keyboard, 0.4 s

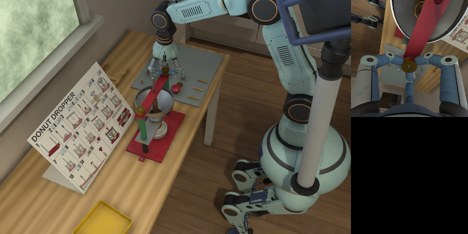R -39 875 959, -1 100 -1, -86 0 51, 26, tips 0 -21 131, 18 10 132, -18 10 132. Base. Camera 1120, 0 77 64, 100 0 0

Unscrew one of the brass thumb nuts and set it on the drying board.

> f1 q48 x15
